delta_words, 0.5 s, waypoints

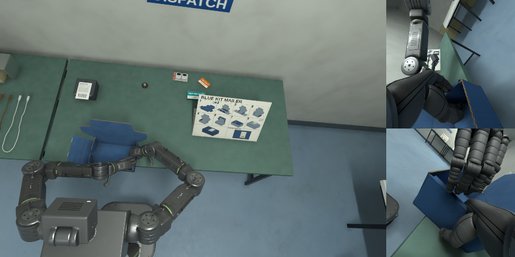R -173 1414 352, -10 99 1, -99 -10 4, 7, tips 19 25 103, 16 45 104, 5 46 104, -11 46 102, -24 45 92. L -202 1341 292, 2 93 38, -98 9 -18, 49, tips 13 -9 105, 15 -71 105, 3 -70 105, -10 -71 102, -23 -72 91. Base. Camera 2227, 11 93 36, 99 -12 0

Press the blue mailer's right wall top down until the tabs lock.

R down 5 tipaway 0 close 2t501505499i500505502m499500500r500500500l500500500 L left 5 up 7 away 4 tipnear 1 tipleft 2 close 2t500500500i505504500m500500500r500500500l500499500 B500500500
